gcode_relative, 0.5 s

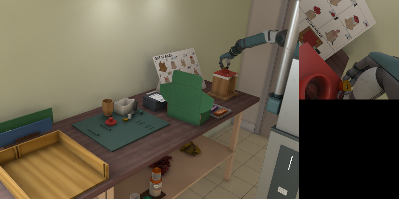R 303 736 986, 25 5 -97, 2 100 5, 21, tips 16 28 125, 21 64 126, 4 64 126. Base. Camera -1520 -399 1613, 63 66 -40, 73 -68 5

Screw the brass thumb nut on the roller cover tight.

G91 G1 X0.9 Y0.8 Z0.9 A0.6 B11.9 C-14.2 S5.0
M100 (thumb) 3.8 19.1 -11.2
M100 (index) -1.4 -13.2 -6.9
M100 (middle) 0.8 -8.5 -4.1
